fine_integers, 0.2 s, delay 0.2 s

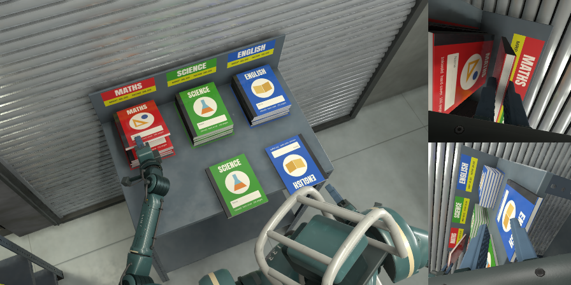R 290 -283 960, 98 7 -21, -15 -50 -85, 30. L 655 263 1032, 94 3 -34, 34 1 94, 12. Base. Camera -15 287 2302, 41 -18 -90, -37 -93 2
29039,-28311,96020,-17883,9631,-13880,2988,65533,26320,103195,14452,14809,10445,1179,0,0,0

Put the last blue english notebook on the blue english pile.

29279,-28174,92472,-14920,11056,-12967,2988,66263,26349,101057,14546,14776,10381,2379,4,3,0
